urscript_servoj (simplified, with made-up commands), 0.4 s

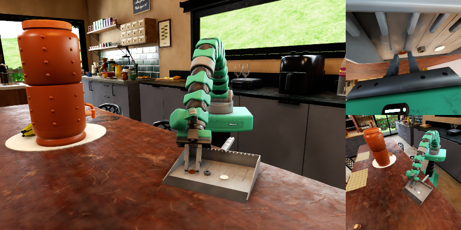R joints 10 18 1 19 24 4 -30, 806 -125 22, 64 -4 -76, 6 100 0, 23. Torso joints 242. Camera 1514 -84 349, -97 -13 -22, -13 99 -2
servoj([0.1790, 0.3080, 0.0092, 0.3373, 0.4216, 0.0619, -0.5214])
rq_move(201)
set_torso([0.242])

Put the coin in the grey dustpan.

servoj([0.1772, 0.3085, 0.0106, 0.3376, 0.4214, 0.0611, -0.5227])
rq_move(173)
